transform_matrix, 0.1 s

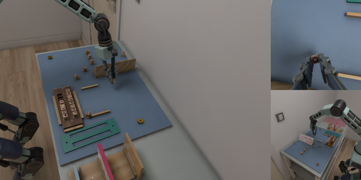R 627 -87 92, 11 -24 -96, -92 -40 -1, 17. Base. Camera 351 -778 781, 37 59 -72, 90 -42 11
matrix: 0.382 -0.917 0.113 0.627 -0.885 -0.399 -0.240 -0.087 0.265 -0.008 -0.964 0.092; gripper: 0.017
base: 0.000 0.000 0.000

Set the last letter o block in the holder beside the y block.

matrix: 0.300 -0.951 0.073 0.566 -0.917 -0.309 -0.251 -0.092 0.262 0.008 -0.965 0.097; gripper: 0.011
